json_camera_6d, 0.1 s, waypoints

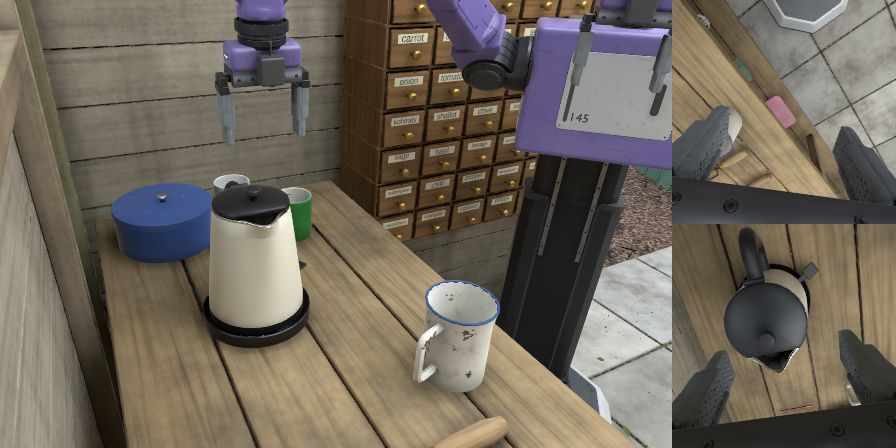R -103 -135 732, -5 84 54, 91 -18 37, 94. L 403 -209 731, -3 88 48, 95 18 -27, 94. Camera 1360, 3 -88 -48
{"right": {"position": [-0.103, -0.135, 0.732], "rotation": [-0.409, -0.512, 0.756, 0.911, -0.185, 0.368], "gripper": 0.094}, "left": {"position": [0.403, -0.209, 0.731], "rotation": [0.326, -0.444, 0.835, 0.945, 0.178, -0.274], "gripper": 0.094}}

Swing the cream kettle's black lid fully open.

{"right": {"position": [-0.122, -0.113, 0.728], "rotation": [-0.427, -0.454, 0.782, 0.904, -0.188, 0.384], "gripper": 0.094}, "left": {"position": [0.404, -0.209, 0.731], "rotation": [0.326, -0.445, 0.834, 0.945, 0.178, -0.274], "gripper": 0.094}}
